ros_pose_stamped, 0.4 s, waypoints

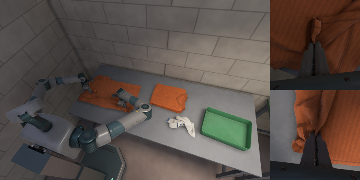R 571 -202 29, 1 0 -100, 100 -1 1, 3. L 641 262 28, 1 0 -100, -82 -57 -1, 3. Base. Camera -38 -661 1342, 52 27 -81, 33 -94 -10
right_pose: {position: {x: 0.5707, y: -0.2016, z: 0.0288}, orientation: {x: 0.711, y: 0.704, z: 0.003, w: 0.001}}
right_gripper: {position: 0.0032}
left_pose: {position: {x: 0.6414, y: 0.2624, z: 0.0281}, orientation: {x: -0.886, y: 0.464, z: -0.002, w: 0.003}}
left_gripper: {position: 0.0033}
base: {forward: 0.0000, left: 0.0000, turn_left: 0.000}

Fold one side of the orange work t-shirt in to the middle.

right_pose: {position: {x: 0.5708, y: -0.2017, z: 0.0286}, orientation: {x: 0.706, y: 0.708, z: 0.002, w: 0.000}}
right_gripper: {position: 0.0177}
left_pose: {position: {x: 0.6414, y: 0.2623, z: 0.0279}, orientation: {x: -0.886, y: 0.463, z: 0.001, w: 0.005}}
left_gripper: {position: 0.0016}
base: {forward: 0.0003, left: 0.0005, turn_left: 0.000}
